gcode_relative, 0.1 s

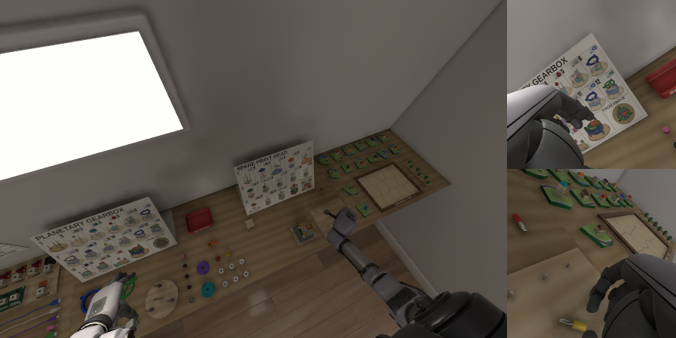R 265 -553 21, 0 0 -100, 25 -97 0, 9, tips 15 30 108, 22 63 110, 5 43 74, -11 40 66, -27 37 60. L 369 319 271, 0 0 -100, -100 0 0, 96, tips 15 12 123, 26 -105 124, 5 -106 125, -16 -106 122, -40 -102 103. Base. Head -28 58. Camera 221 -32 961, 47 -25 -85, -47 -88 0

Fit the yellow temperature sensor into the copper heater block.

T1 G91 G1 X1.0 Y0.4 Z-4.7 A0.0 B0.0 C0.0 S8.8
